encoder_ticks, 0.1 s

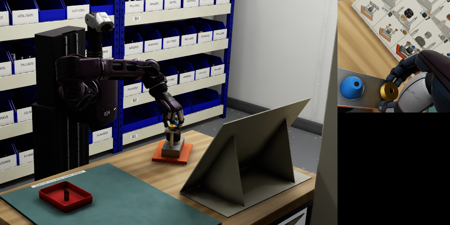R joints 147 53 -132 115 87 -69 68, 487 -229 125, -1 0 -100, 98 -21 -1, 29, tips 12 18 104, 20 59 105, 5 61 105, -8 34 50, -18 34 45. Torso joints 502. Base. Camera 1176 -1876 759, -37 87 -31, 91 40 4
3718,2650,547,3351,3038,1267,2820,29,12,18,104,20,59,105,5,61,105,-8,34,50,-18,34,45,502,0,0,2048

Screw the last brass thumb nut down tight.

3645,2748,643,3303,3144,1346,2407,30,13,18,104,20,60,105,5,60,105,-8,34,52,-18,34,48,502,0,0,2048
